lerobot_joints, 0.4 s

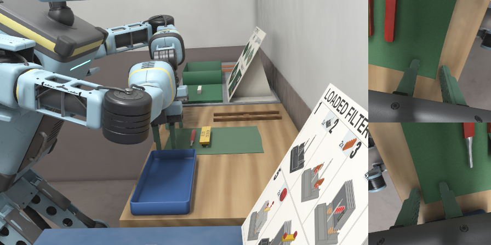R joints 108 23 -83 118 76 -97 3, 410 -48 18, 6 1 -100, 100 0 6, 32. L joints 132 41 -108 128 -94 76 -3, 408 150 22, 6 -1 -100, -100 0 -6, 33. Torso joints 332. Base. Camera 598 -1193 413, -11 96 -27, 99 10 -6
{"right_j1.pos": 108.3, "right_j2.pos": 23.4, "right_j3.pos": -82.8, "right_j4.pos": 118.0, "right_j5.pos": 76.2, "right_j6.pos": -97.0, "right_j7.pos": 2.8, "right_grip.pos": 29, "left_j1.pos": 132.5, "left_j2.pos": 40.6, "left_j3.pos": -108.2, "left_j4.pos": 127.9, "left_j5.pos": -94.4, "left_j6.pos": 75.6, "left_j7.pos": -2.8, "left_grip.pos": 30, "t1.pos": 331.8, "forward.pos": 0.0, "left.pos": 0.0, "turn_left.pos": 0.0}

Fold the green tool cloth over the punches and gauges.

{"right_j1.pos": 107.1, "right_j2.pos": 23.5, "right_j3.pos": -83.7, "right_j4.pos": 117.5, "right_j5.pos": 74.5, "right_j6.pos": -96.0, "right_j7.pos": 2.3, "right_grip.pos": 29, "left_j1.pos": 130.9, "left_j2.pos": 40.4, "left_j3.pos": -109.1, "left_j4.pos": 127.6, "left_j5.pos": -96.5, "left_j6.pos": 74.8, "left_j7.pos": -2.8, "left_grip.pos": 30, "t1.pos": 331.7, "forward.pos": 0.0, "left.pos": 0.0, "turn_left.pos": 0.0}
